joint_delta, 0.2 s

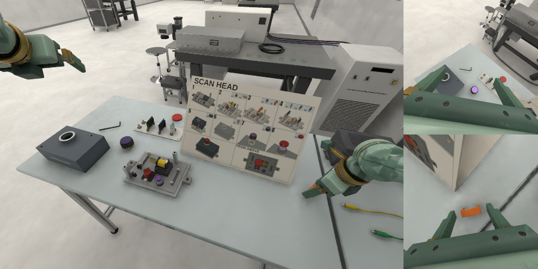R joints 69 72 -82 113 94 -72 -154, 437 -333 38, 20 15 -97, 60 -80 0, 70. L joints 78 66 -44 117 90 -116 -86, 537 405 355, 72 27 -65, 34 -94 -1, 110. Torso joints 350. Base. Camera 144 6 531, 72 5 -69, 7 -100 0

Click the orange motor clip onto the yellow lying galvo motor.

R492495498494489510497500 B500500500
